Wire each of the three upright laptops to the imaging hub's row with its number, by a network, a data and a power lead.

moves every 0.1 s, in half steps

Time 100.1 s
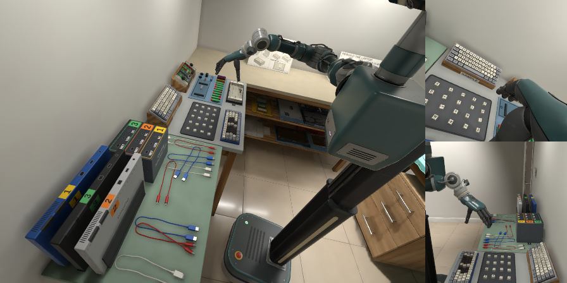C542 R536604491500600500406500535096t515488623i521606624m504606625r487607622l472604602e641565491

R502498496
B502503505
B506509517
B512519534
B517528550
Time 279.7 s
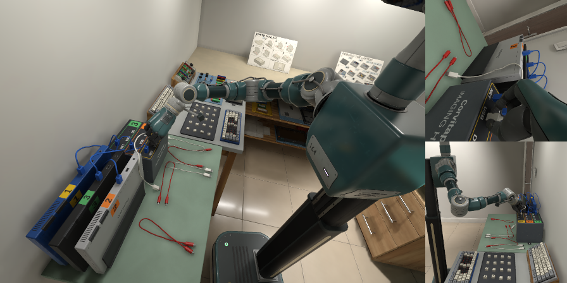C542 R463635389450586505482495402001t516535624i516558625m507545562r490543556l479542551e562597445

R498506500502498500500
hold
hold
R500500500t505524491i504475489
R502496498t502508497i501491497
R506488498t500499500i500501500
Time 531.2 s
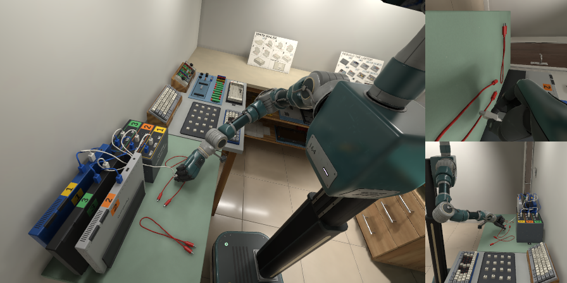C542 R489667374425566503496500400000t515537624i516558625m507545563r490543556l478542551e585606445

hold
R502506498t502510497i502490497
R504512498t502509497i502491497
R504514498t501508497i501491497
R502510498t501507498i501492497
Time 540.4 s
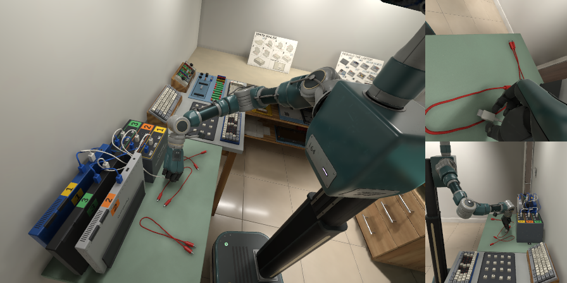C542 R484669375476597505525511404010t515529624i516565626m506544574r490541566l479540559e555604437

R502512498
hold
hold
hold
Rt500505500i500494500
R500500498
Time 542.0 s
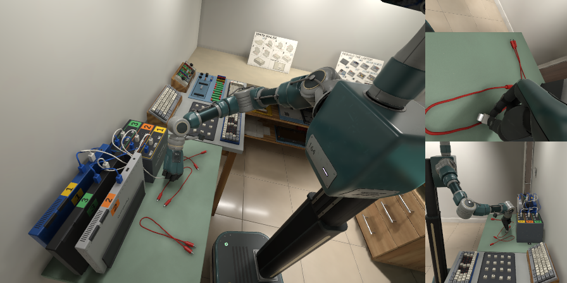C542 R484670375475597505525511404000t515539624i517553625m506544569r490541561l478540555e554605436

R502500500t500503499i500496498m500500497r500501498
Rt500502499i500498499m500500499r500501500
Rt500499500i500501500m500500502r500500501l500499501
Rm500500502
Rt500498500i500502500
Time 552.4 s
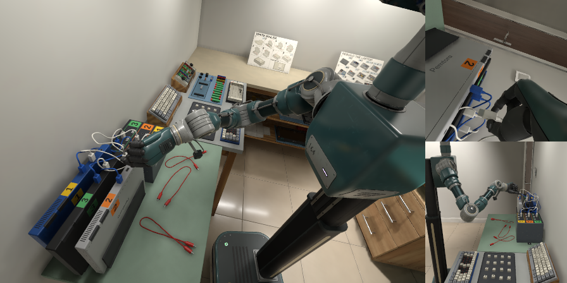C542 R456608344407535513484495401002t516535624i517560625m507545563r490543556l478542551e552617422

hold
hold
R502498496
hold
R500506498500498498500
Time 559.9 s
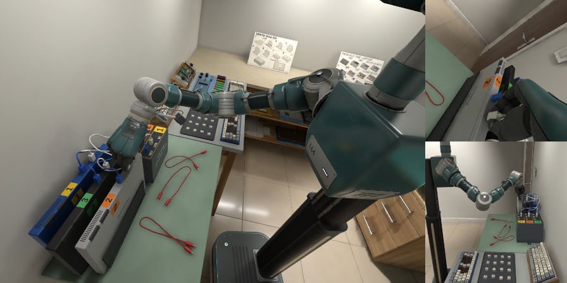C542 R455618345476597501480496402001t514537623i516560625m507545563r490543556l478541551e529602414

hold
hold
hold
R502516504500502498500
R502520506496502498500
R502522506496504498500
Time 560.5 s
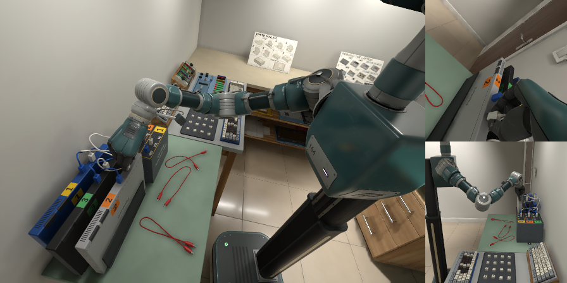C542 R455619345476597498479493403001t514537623i516560625m507545563r490543556l478541551e530603415

R504524506498506500500
R503526508498500500500
R501526508498492498500
R500526504504498496500
R502522500510506495500
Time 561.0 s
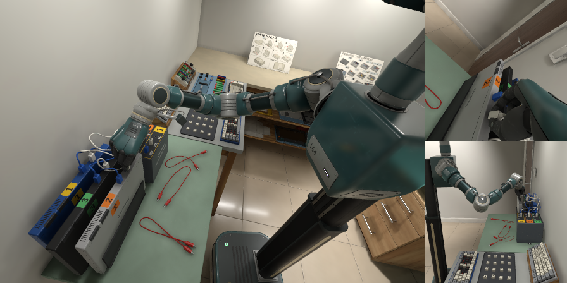C542 R456619346475597495479489403000t513539623i516562625m507545563r490543556l478541551e532604416

R502516496514504497500
R500508494512496497500
R500506496508496497500i506466483
hold
hold
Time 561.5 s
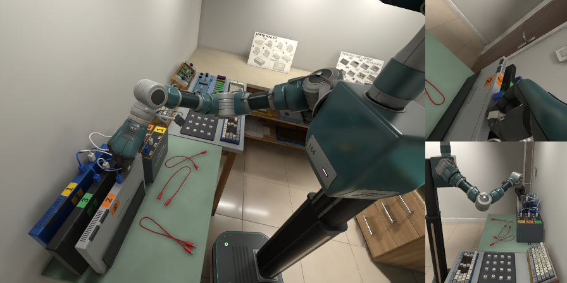C542 R455620345477597501479496402000t514538623i516561625m507545563r490543556l478541551e530602414

hold
R502502500502498502500t504523490i504473488m500500499l500501500
R500498500502498506500t503515495i503480493r500500499
R500494498505498512500t502511497i501484495
R504488498507496515500t502508498i500488496
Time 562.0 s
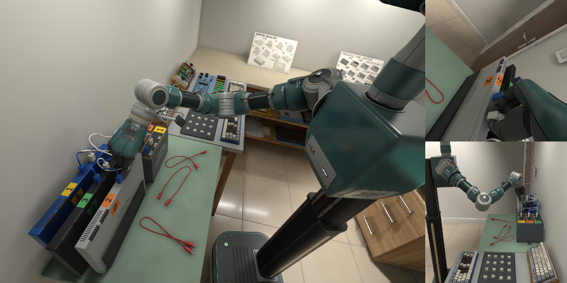C542 R455619345473596503480497402002t514536624i516561626m507545562r490543556l478542551e530602415

R504484498505494518500t502507498i501490497
R504478496506494520500t501506498i501492498m500500502r500500501l501499501
R506476496505496518500t500505499i501494499m500499503r500499502l501499502
R506478496505496516500t499504499m500499504r500499503l501499503
R504484496503498510500t500503499i501495499m499499504r500499503l501499503
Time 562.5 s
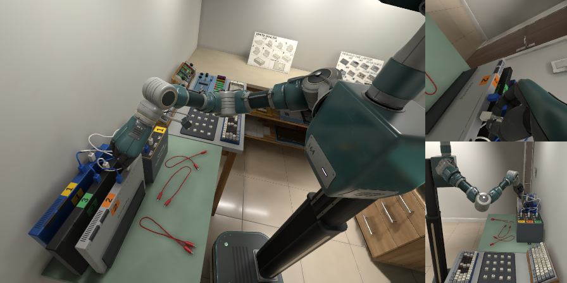C542 R455615345458591506485500401002t515535624i516560626m507544565r490542558l478541552e531602417

R504488496502498506500t500503499m499499504r500499503l501499503
Rt500501500r500499503
R502498498m500500503l500499502
Rt499499501i499500501m500500506r500499505l500499505
Rt500503501i500497501r500499505l500499504
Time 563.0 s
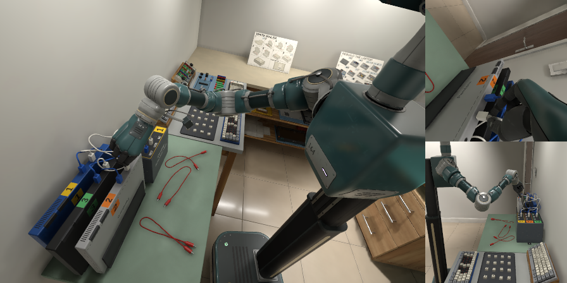C542 R455613345456590507486500401000t515538624i517556625m506543570r490541562l479539556e531601417

Ri500496500
Rt500505500i501493499
R500504498t500507499i501493498
R498508498t500507499
R500514498t500504498i501494498
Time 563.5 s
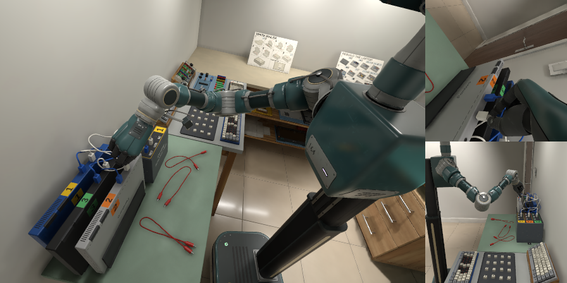C542 R455613344456589506486500401000t515540626i516555626m506543574r490540566l479539560e531601417

R502520500t501508497i502490497m500500498r500500498l500501499
R502524500t501511496i502488496m500500497r500500497l501500497
R500524500m500500497r500500497l501501497
R500526500m500500497r500500497
R500528500m500500497r500500497l501500498
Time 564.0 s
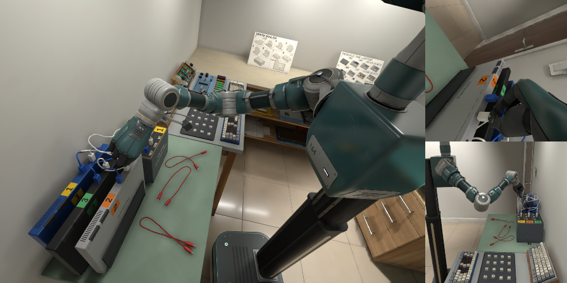C542 R454615344455589506486499401000t514542624i516552626m506543571r490540563l479540557e531602417

R502532500m500500497r500500497l500500498
R504534502m500500497r500500497l500500498
R504536502m500500497r500500497l500500498
R502536504m500500497l500501498
R502536504
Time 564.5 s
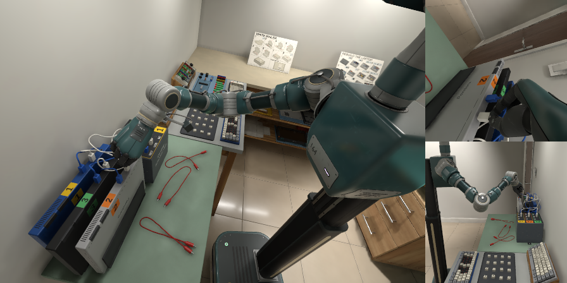C542 R455615344454589505486498401000t513542624i516552626m506544566r490540558l479540553e532603417

R500536504m500501497r499501498l500501498
hold
R498534504
R498522502m500501499r500502499l500501499
R498510502
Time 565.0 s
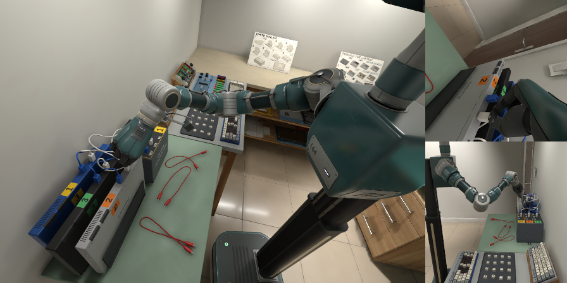C542 R455615344455589506486499401000t513542624i517552626m506545563r490542556l478542551e532603417

R498502500
R500498500
R502496500
R504498500
hold
Rt503507498i502491497
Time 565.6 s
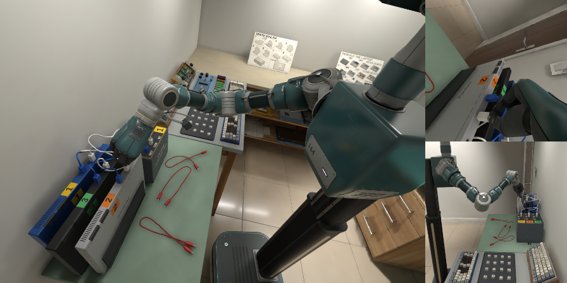C542 R455614344456590506486500401000t513542624i517552626m506545563r490543556l478542551e531602417

Rt502505498i501494498m500499502r500500501l501499501
Rt502506498i501493497r500500502l501499502
R504500502t502507498i501492497
R504508502t502508498i501491497
R502516502t503509497i502489496r500500499l500500499
R500522502m500500499l500501499
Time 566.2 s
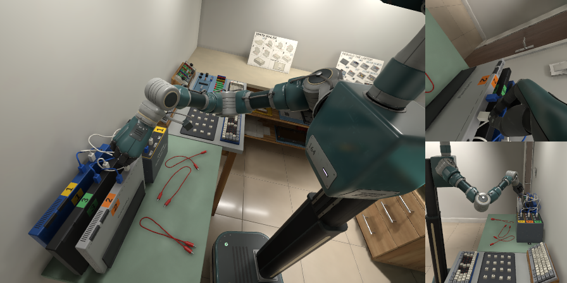C542 R455615344455589506486499401000t513543624i516553626m506544564r490542557l478541552e532602417

R500528502r500501498
R500532502
R500538502m500501499l500500499
R500542502
R500546502
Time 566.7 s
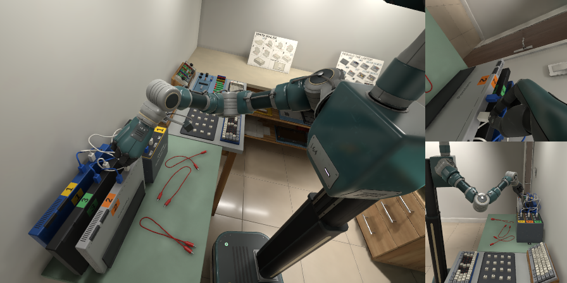C542 R455615344454588505486498401000t513542624i517552626m506545563r490543556l478542551e532603417

R500548504
R500550504
R500550506
hold
R498550506
R498546506
R498530504
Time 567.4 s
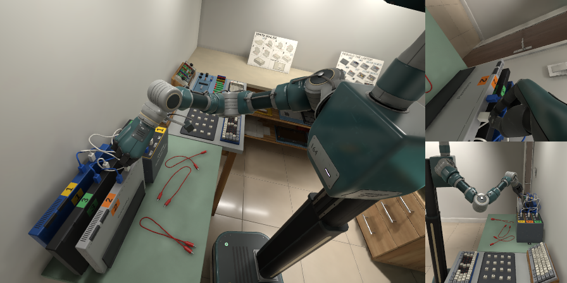C542 R455615344453588504486498401000t513542624i516552626m506545563r490543556l478542551e533603418

R498512502
R498502502
R500498500
R504496500
R504498500
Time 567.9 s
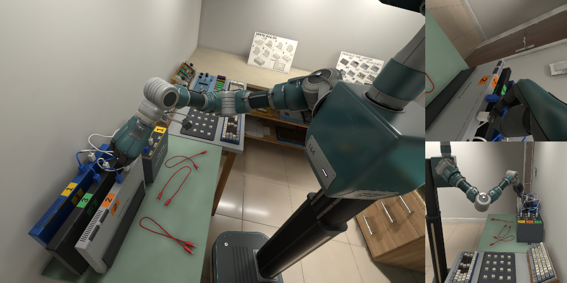C542 R455615344456590506486500401000t514543624i517553626m506545563r490543556l478542551e531602417

hold
hold
R504508502
R506518504
R504524504
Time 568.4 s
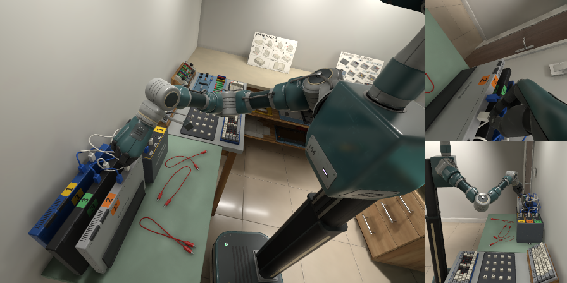C542 R455615344455589506486499401000t514543624i517553626m506545563r490543556l478542551e532602418

R502532506
R500538506
R498544506
R498548506
R498552504
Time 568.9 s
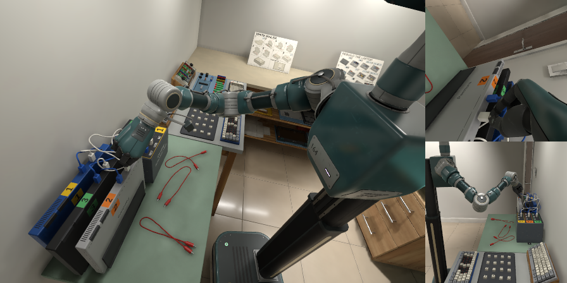C542 R455615344453588504486498401000t513543624i516553626m506545563r490543556l478542551e533603418

R500554504
hold
hold
R502550506
R500532504
R500514502
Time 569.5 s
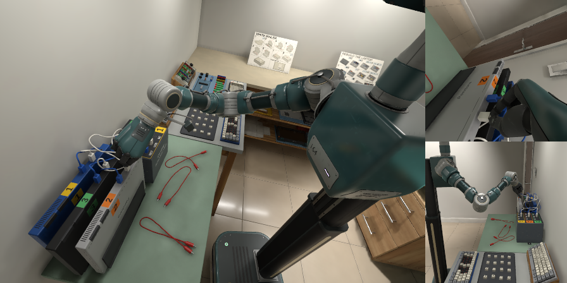C542 R455615344454589505486498401000t513543624i516553626m506545563r490543556l478542551e533603418

R500504502
R500496502
R502494500
hold
hold
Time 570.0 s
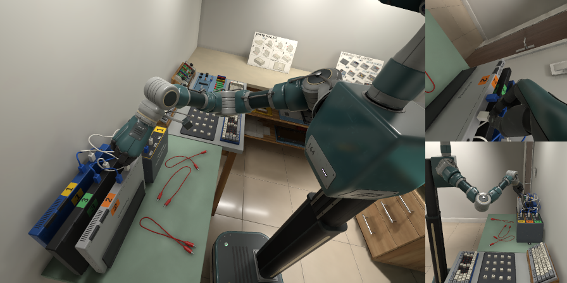C542 R455614345456590506486500401000t514543624i517553626m506545563r490543556l478542551e531602417

hold
R502496500t502506498i501491497m500499501r500500501l500500501
R498496502t501498499i499500499m500499505r500499502l500500503
R502486500t501488500i498509499m500500507r500499505l501498507
R510474499t501486500i498512499m500499509r500498505l501498504
R520460494t501488500i499511499l500499502
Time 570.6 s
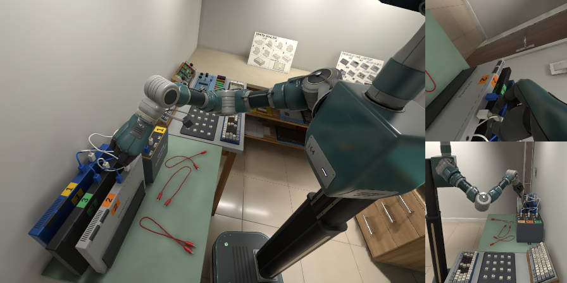C542 R455613346457590507486501401005t515533624i515562626m506544570r490542561l478540556e531601418

R525446490t500494500i499507499m500499504r500500502l500500502
R519458492r500500502
Ri499500500
Ri500498501r500500502l500500501
R500502498r500500502
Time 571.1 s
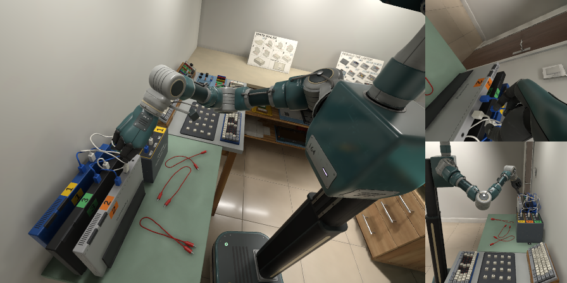C542 R458606345456590507486500401013t515527624i515568625m506543574r490541564l478540558e530599418

Rl501500501
Rr500499501
R506500496r500499501l501499501
hold
hold
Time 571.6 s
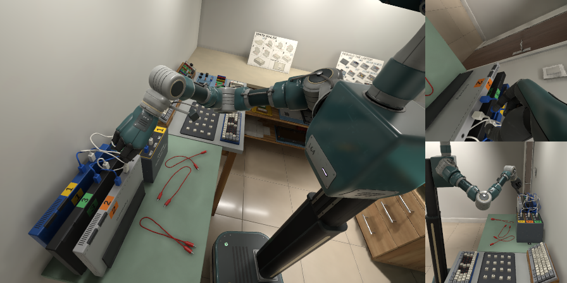C542 R459606344456590507486500401013t515527624i515567626m506543574r490540566l479539560e530599418

hold
Rt500499501i500501500
Rt500491502i499511501
Rt500477502i499525501
Rt500467499i500533498
Rt500470497i501527497
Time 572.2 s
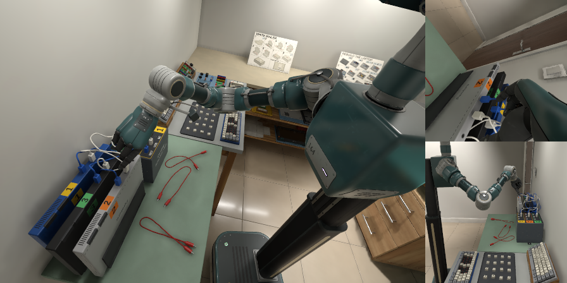C542 R459606344456590507486500401055t515500626i514596626m506543574r490540566l479539560e530599418

hold
hold
hold
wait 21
R518498499498512494500t501501501i500494502
R534498501495524490500t500507502i500487502
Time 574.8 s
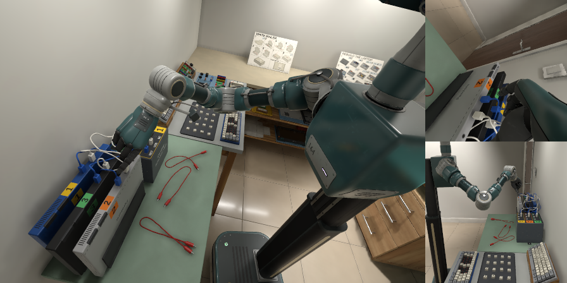C542 R460606344458590507483500401071t515488623i515604624m506543574r490540566l479539560e530599418

R542512503493530489500t500512501i500484497
R543528505493532487500t500514501i500488495
R539540505493534485500i500490488
R537544505491534487500i501489486
R536546503491534487500t500501497i501490489
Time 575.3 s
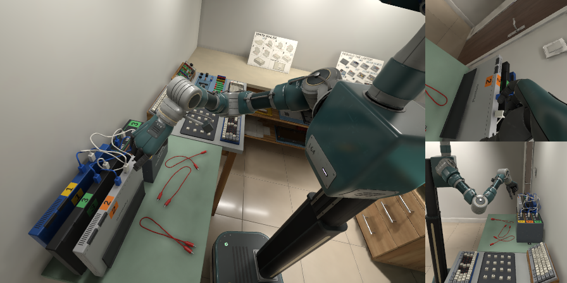C542 R470614346472595511455497411043t515504625i516580613m506543574r490540566l479539560e537605421

R537546505491534487500t500505492i501490494
R535546505489532489500t501511484i501491498
R533548505489532489500t501511484i501494499
R531548506487534489500t501510489i501495500
R529548506487534489500t500509496
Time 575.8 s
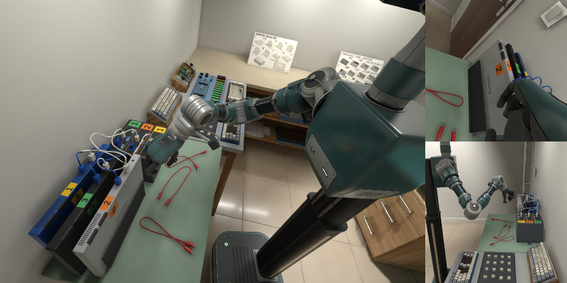C542 R479627348485599507429494429023t517517607i517568607m506543574r490540566l479539560e548614422

R527548508487534491500t501511499
R525548508487534491500t500501499i500498499m500500499e552534494
R523548508487532491500t500497500i499500500m500501500
R521548508487532491500t500501500m500500501
R517548511485534493500m500500501
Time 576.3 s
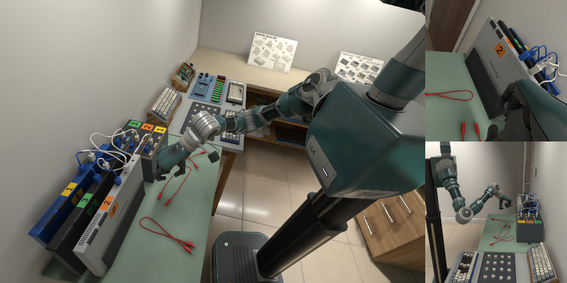C542 R485640350495600497411494455017t517523606i517566608m506544574r490540566l479539560e561622420

R513548511485534493500t500504500
R509546511486534495500t500501500i500498500
R505546512484532495500t500503499i500496499m500500498r500500499l500500499
R499546514484532495500t500501500i500499500m500500499r499500500l500501500
R493546515484532495500t501501500i500501500l500501500
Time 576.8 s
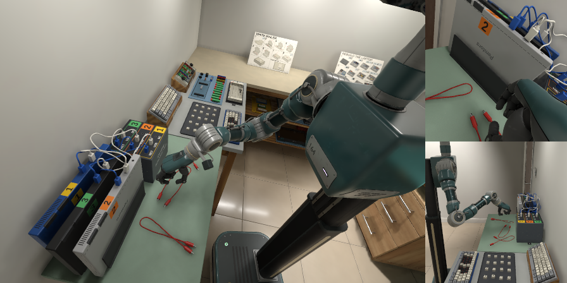C542 R487652353497599484401495484011t517528606i518564607m506543573r490540565l479539559e574628417

R487544515484534495500m500500501r500500501l500500501
R481544518482534497500
R475544518482530497500i500501500
R469544519484528497500
R467542515488524499500
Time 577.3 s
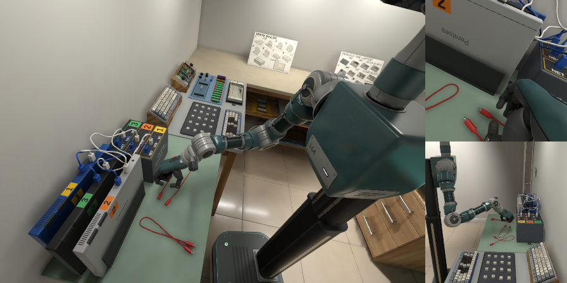C542 R481664358494595469401498513012t518528606i518566608m506543574r490540566l479539560e580633410

R471540510490518499500
R482524505
hold
hold
hold
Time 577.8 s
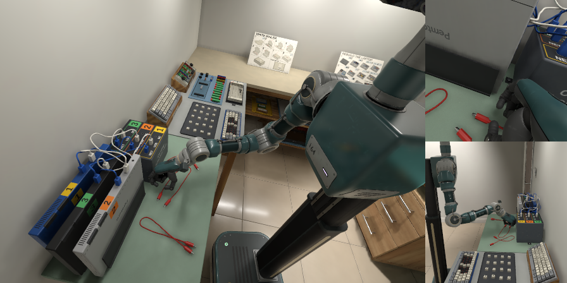C542 R476670359492593465402500521012t518528606i518566608m506543574r490540566l479539560e580634407

hold
hold
R500498498
R498498498
R500498498500502500500
hold
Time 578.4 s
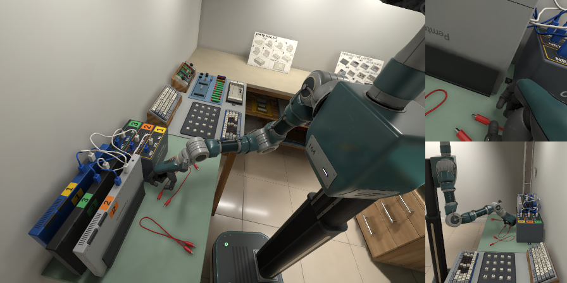C542 R476669359492593465402500522012t518528606i518566608m506543574r490540566l479539560e580634406

hold
R502500500
R502506496t500499500i500501500
R501518486502498502500
R502526480502498504500
R503528484504498504500
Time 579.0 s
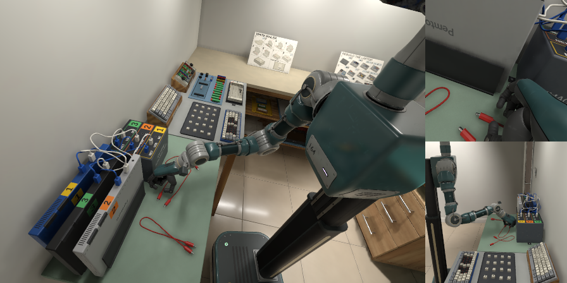C542 R476673357491594466402498521013t518527606i518567608m506543574r490540566l479539560e580635404

R501526490
R502522494502500502500
R502518494
R502516496
R502510498
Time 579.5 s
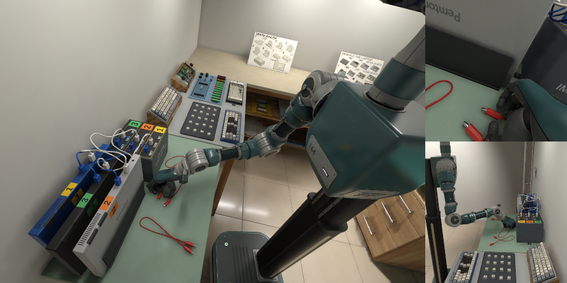C542 R476678356490594467402497521013t518527606i518567608m506543574r490540566l479539560e581636402

Rt499500500
hold
Rt499500501
hold
Rt499504501i500495500
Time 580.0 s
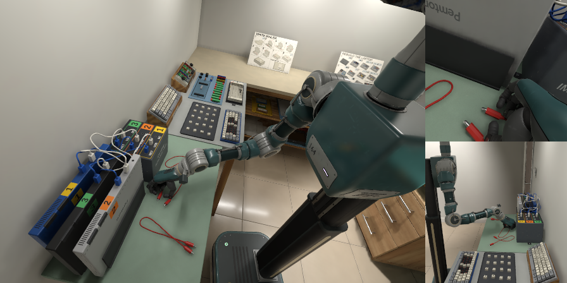C542 R476678356490594467402497521013t518527606i518567608m506543574r490540566l479539560e581636402

R502502498
Rt500504500i501495500
Rt500503500i501495500
Ri501495500
Rt499503500i500495500
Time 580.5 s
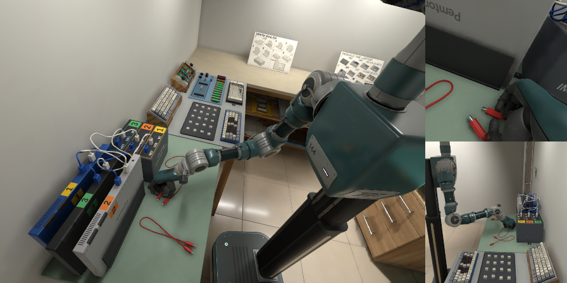C542 R476678356490594467402497521005t518531606i519559608m506543574r490540566l479539560e581636402

Rt499503500i500495500
Rt499504500i500495500
Rt500501500i500498499
Rt500503498i501496497m500500499r500500498l500500498
Rt500506497i501493496m500500497r500500497
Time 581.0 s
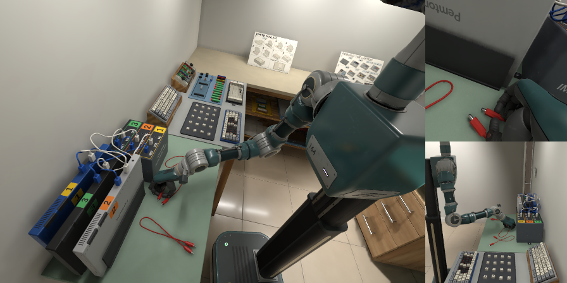C542 R476678356490594467402497521002t518533606i518556608m506543574r490540566l479539560e581636402

Rt500507497r500500497l501500497
Rm500500497r500500497l501501497
Rm500500497r500500497
Rm500500497r500500497l501500498
R506492500502498500500t500509496i502490495m500500497r500500497l500500498
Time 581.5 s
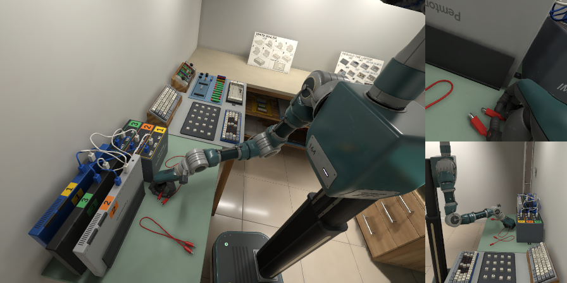C542 R476679356490594467402497521000t518534606i519556608m507544569r490540561l479540555e581636402

R512478499504494502500t500510495i502489494m500500497l500500498
R518464501506488504500t501509496i502490495m500500497r500501497l500500498
R524458502508484505500t501506498i501493497m500500497l500501498
R526454504511478507500t501505498i501494497m500500497l500501498
R527452508515472509500m500501498r499501499
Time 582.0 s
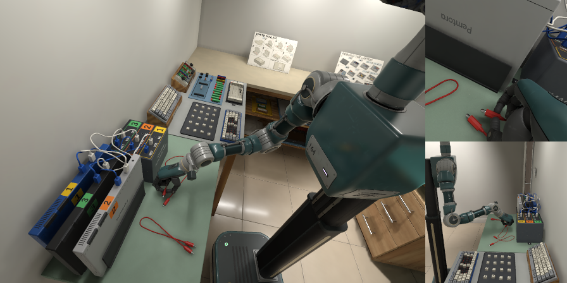C542 R480670356490596472401492509000t517534606i519555609m507544564r490541557l479541552e582633409

R525450514517468509500l500501499
R523452514515466509500r500501499
R519452516515466511500r500501499
R516454519515464511500r500502499
R512454521513464509500
